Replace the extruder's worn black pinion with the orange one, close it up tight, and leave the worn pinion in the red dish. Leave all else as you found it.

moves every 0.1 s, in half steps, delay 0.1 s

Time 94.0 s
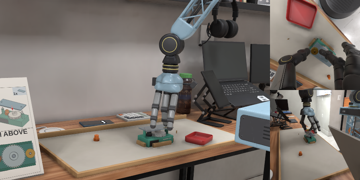C510 R533586575499600499464499407028t500472676i530595676m500524678r470595676e599425549

R500498500500606498500i500520489m500502500r500520489
R500500500500608498500i500519488r500519488
R500500502502608500500i500514489r500515489
R500498502502608500500i500510492r500510492
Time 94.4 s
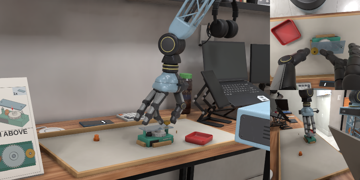C510 R533586576499600499408499460031t500471676i530614666m500526678r470614666e590422542

R500498500500608500500
R500500500500610500500r500503497
R500500500500610500500i500501499
R500500500500608500500
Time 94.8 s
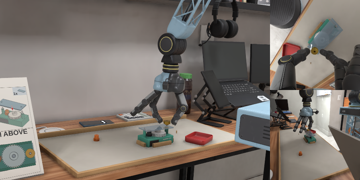C510 R533586576499600500408499538031t500471676i530624657m500526678r470623658e581420534

R502500502500608500500
R502500502500610500500
R500500500500610500500
R500500500500608498500
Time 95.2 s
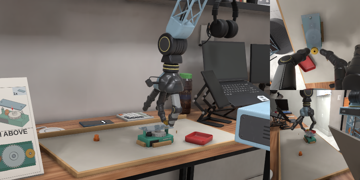C510 R533586576499600500464500593031t500471676i530624657m500526678r470624657e573419527

R502500500500608498500
R502500498502608500500
R502500498502610500500e463506466
R500500498500610500500
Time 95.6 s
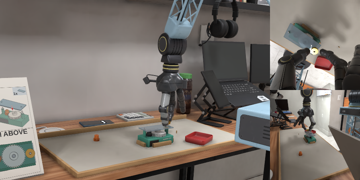C510 R534586576500600500552500586031t500471676i530625657m500526678r470624657e563420518

R500500500500608500500
R500500500500608500500
R500500498500608500500
R500500498500606498500
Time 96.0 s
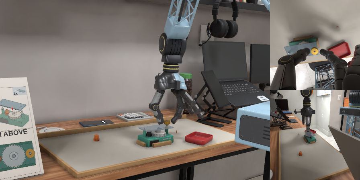C510 R534586576500600500595500531031t500471676i530625657m500526678r470624657e557422513

R500500498500604498500
R500500498500604500500
R500500500500604500500
R500502500500604500500
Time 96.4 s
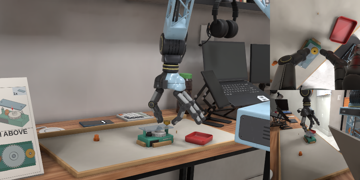C510 R534586575500600499584500446031t500471676i530625657m500526678r470624657e545426504

R498504500500600500500
R500504500500588500500
R500502500500570500500
R500502498500540498500
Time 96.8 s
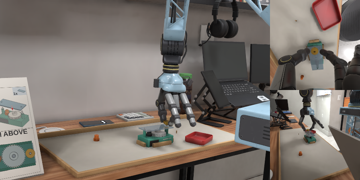C510 R534586575500600499537499407031t500471676i530625657m500526678r470624657e539430499

R500500500500514498500
hold
hold
R502500500498496500500t500502500m500499500
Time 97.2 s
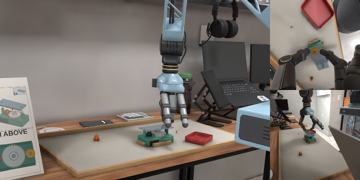C510 R534587575500600499519499402031t500471676i530625657m500526678r470624657e536432497

R502500500496494501500t500505500m500495500
R500500502498490500500
R500500502500484500500t500505500m500495500
R500500500500474500500t500501500m500499500
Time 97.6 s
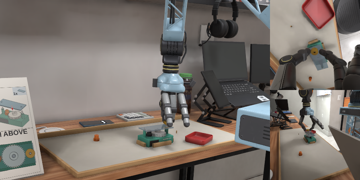C510 R534587575500600498523498403025t500474676i530625657m500523678r470624657e537432499

R500500500500462500500t500503498i500497502m500495498r500498502
R500500500500444500500t500507497i500493506m500491496r500495505
R500498498500426500500t500508497i500492506m500489496r500492506
R502498500500412500500i500492506r500492506
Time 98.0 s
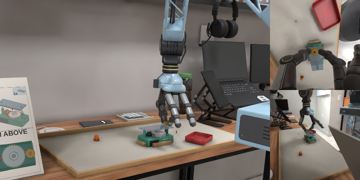C510 R534587575501600498555498417021t500476675i530620661m500520677r470622660e541429502

R502498500500404500500t500508498i500492506m500490497r500492506
R500498500500400498500i500492505r500492505
R500498500500398498500i500492505r500492505
R500498500500398500500i500492505r500492505
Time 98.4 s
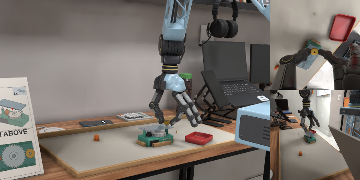C510 R534587576503600499593497464020t500476676i530611667m500520677r470612666e547426506

R502498500500400500500i500492505r500492505
R502498500500400500500i500492504r500492505
R502500500500400500500i500492504r500491504
R502498502498400500500i500493504r500492504
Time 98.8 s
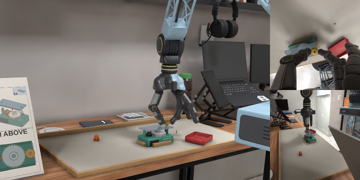C510 R534587576503600501589497546020t500476676i530600673m500520677r470601673e557422514

R500498502500398500500
R500500500500398500500
R502500500500400500500
R500500500498400500500
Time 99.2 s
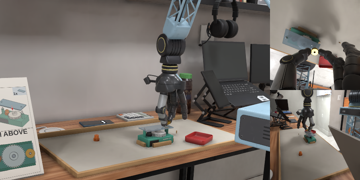C510 R534586576501600503542497591020t500476676i530595676m500520677r470595676e563420519

R500500500498402500500
R500500502500414500500
R500498502500428500500
R500498502500448500500
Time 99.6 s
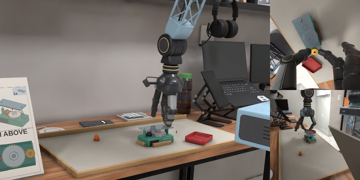C510 R533586576500600503474497596020t500476676i530595677m500520677r470595676e571419525

R500500502500468500500
R500500500500484500500
hold
hold
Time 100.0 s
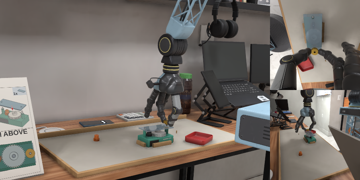C510 R533586576499600503447497585020t500476676i530595677m500520677r470595676e574419528

hold
hold
R498498500
R498496500
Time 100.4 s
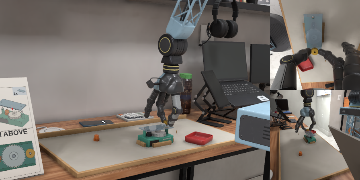C510 R533586576499600503448497585020t500476676i530595677m500520677r470595676e574419528

R500494500
R500492502e512496502
R500490500e512496502
R500488500e508494499
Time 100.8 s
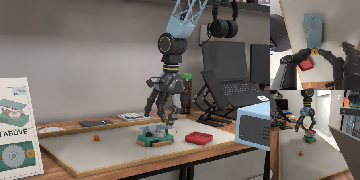C510 R533585576499600503448497585020t500476676i530595677m500520677r470595676e575419527

R500488500e505494495
R500488500e505496493
R500490500e505496493
R500492500e504496497
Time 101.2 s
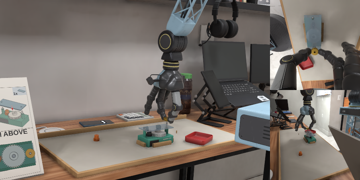C510 R533583576499600503448497585020t500476676i530595677m500520677r470595676e577417527

Re500498500
hold
hold
R494494503500508500500
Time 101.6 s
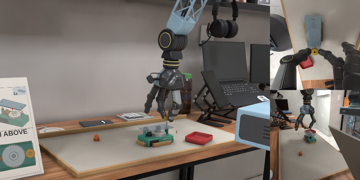C510 R533582576499600503448497585020t500476676i530595677m500520677r470595676e577417526

R489490506500518500500
R483490508500530500500
R479496511500540500500
R472500514500550500500
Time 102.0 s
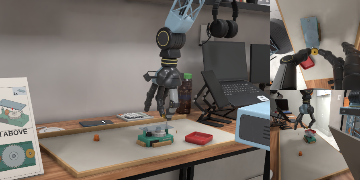C510 R531581577499600503459497591020t500476676i530595677m500520677r470595676e575417525

R466504517500556500500
R464508519500560502500
R464512519500560502500
R464516519502560500500
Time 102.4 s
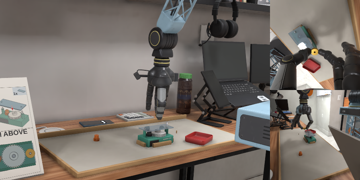C510 R524581580500600502498498600020t500476676i530595677m500520677r470595676e567420523

R464520517502560500500
R464524517500560500500
R464528519500560502500
R464536519502556502500
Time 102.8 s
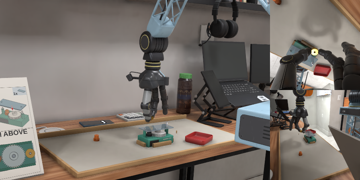C510 R517586584501600502541498591020t500476676i530595677m500520677r470595676e556426522

R468542516502552500500
R476546513500544500500
R481548511500534502500
R489544506502522502500
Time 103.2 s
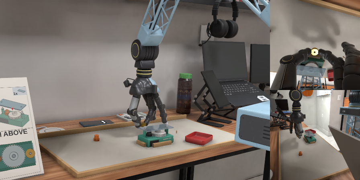C510 R510594588502600501573497569020t500476676i530595677m500520677r470595676e545435523

R492536503502512500500
R496522501
R500512502
R502504502500500502500
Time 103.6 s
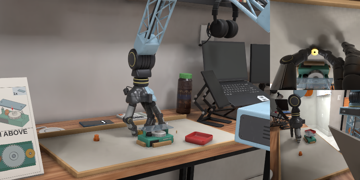C510 R508602589503600502580497560020t500476676i530595677m500520677r470595676e540441525

hold
hold
hold
R500500500
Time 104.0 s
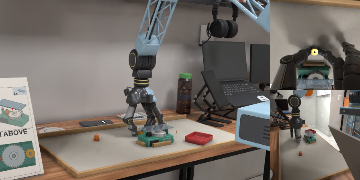C510 R508602589501600501580498560020t500476676i530595677m500520677r470595676e541441526

hold
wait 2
R500502500500496500500t500507498m500491497
R502502500500494500500t500503499m500496499
R502502500500492498500t500499500m500500499
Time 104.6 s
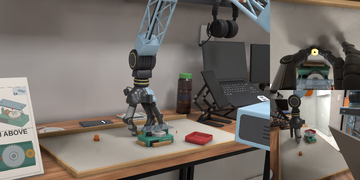C510 R508602589501600502579498561020t500476676i530595677m500520677r470595676e541441526

R502500498500492498500m500501500
R500498498t500499500
R502494498t500498500
R502486498502500502500t500497500m500502500
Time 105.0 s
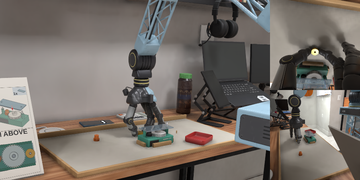C510 R508602589502600501577498564024t500475676i530595677m500522678r470595676e541441526

R503478496t500493500i500507497m500506500r500507497
R509470489502500502500t500491500i500517491m500510500r500517491
R510464485504502503500t500489500i500521487m500512500r500519489
R516462480507502505500t500488500i500518487m500512500r500516489
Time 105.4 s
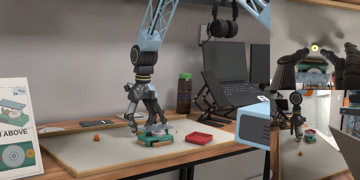C510 R510597587501600503577497564038t500468676i530606671m500529678r470606671e544437524

R519460477507502505500t500488500i500512491m500512500r500513490
R521462473507502505500t500488500i500509493m500512500r500510492
R522462469509502505500t500488500m500512500r500507494
R524464469509502505500t500488500i500502498m500512500
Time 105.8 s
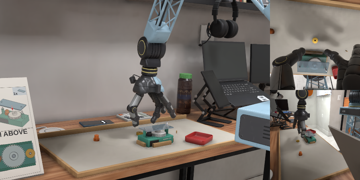C510 R513589582496600509578497563066t500454676i530623659m500544678r470622659e550428517

R524466469509504507500t500488500i500501499m500511500
R524470467509504507500t500487500i500501499m500511500r500501499
R526472464509502507500t500487500i500503497m500511500
R527478462511502509500t500487500m500512500
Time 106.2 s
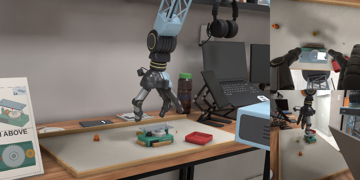C510 R518582575492598516579497561094t500440676i530623659m500558678r470624657e557420509

R527484462511504509500t500488500m500512500
R526496464509504507500t500488500m500511500
R520508471509502505500t500488500m500511500
R514518482
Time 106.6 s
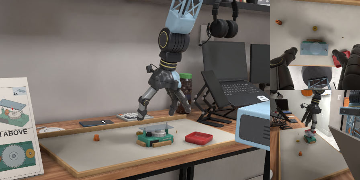C510 R524580568486596523581497559123t500426676i530622659m500572678r470624657e564413503

R507520491502502502500
R503518496t500499500
R502512498
hold
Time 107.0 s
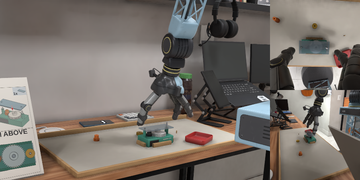C510 R525583566485596525581497558134t500420676i530622659m500578678r470624657e564414504

hold
hold
R499512504
R497526508500498500500
R495534511
